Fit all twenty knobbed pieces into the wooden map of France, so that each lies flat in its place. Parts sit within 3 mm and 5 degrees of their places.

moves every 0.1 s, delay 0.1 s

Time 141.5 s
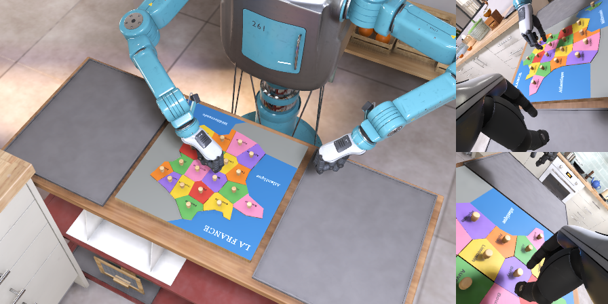C555 R489795455500600500577500437014t515527624i515567625m506543574e440744532 L569781441500600500597500524014t515474624i515433625m506456574e653721482

R458487541501510500500
R457489542500511499500e464490550
R457490542500511499500e469488552
R457491541501511500500
R457490541501510500500
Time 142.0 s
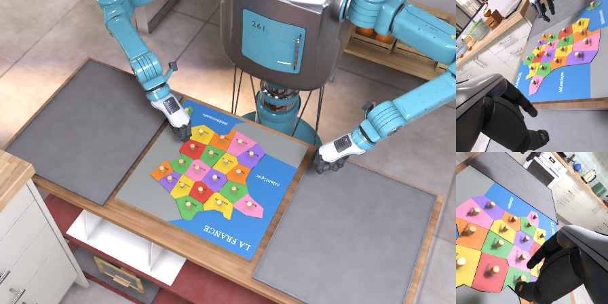C555 R466789477500600499564500423014t515526624i515568625m506543574e421739556 L569781441500600500597500524014t515474624i515433625m506456574e653721482

R457490542501510500500
R457490542501511500500
R458491540501511500500
R461491537500510499500
R466492532500508500500
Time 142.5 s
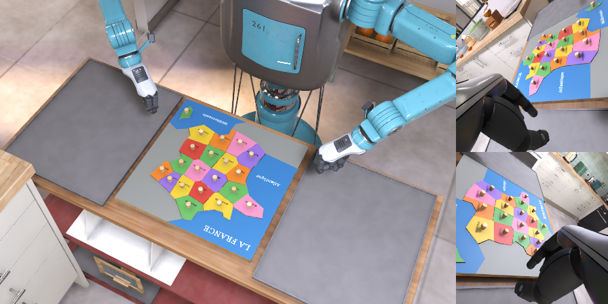C555 R444783499500600500547500412014t515526624i515568625m506543574e413733585 L569781441500600500597500524014t515474624i515433625m506456574e653721482

R475494524501506500500
R485497514501504500500
R493499506
hold
hold
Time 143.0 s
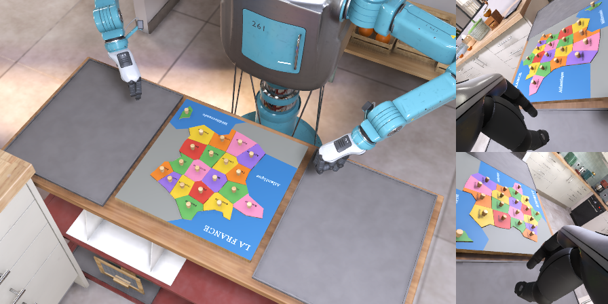C555 R434781508500600500540500408014t515526624i515568625m506543574e414728600 L569781441500600500597500524014t515474624i515433625m506456574e653721482

hold
hold
hold
hold
hold
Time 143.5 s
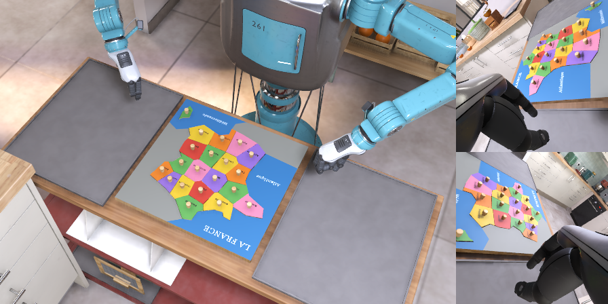C555 R434781508500600500540500408014t515526624i515568625m506543574e414728599 L569781441500600500597500524014t515474624i515433625m506456574e653721482

hold
hold
hold
hold
hold
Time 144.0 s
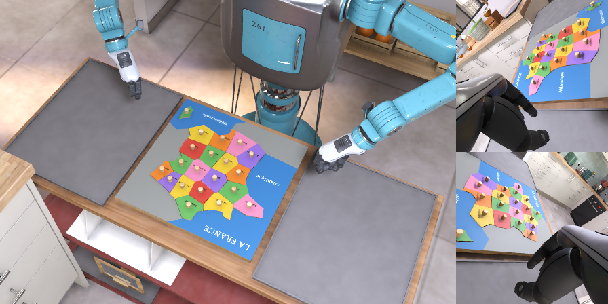C555 R434781508500600500540500408014t515526624i515568625m506543574e414728599 L569781441500600500597500524014t515474624i515433625m506456574e653721482

done
